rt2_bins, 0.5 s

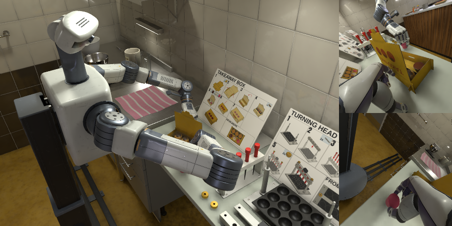R 381 -116 39, 0 0 -100, -27 96 0, 20, tips 15 23 124, 15 72 125, 6 44 67, -10 40 60, -21 39 54. L 541 113 41, -33 -11 -94, 15 97 -16, 54, tips 15 0 124, 15 -95 126, 6 -43 74, -10 -40 66, -22 -39 59. Base. Camera -112 -909 953, 41 73 -55, 85 -52 -6

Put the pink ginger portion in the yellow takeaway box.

0 145 152 157 128 128 128 241 128 128 128 128 128 128 128 129 127 127 129 127 128 129 127 128 128 128 128 128 128 110 128 128 128 128 128 128 128 128 128 128 128 128 128 128 128 128 128 128
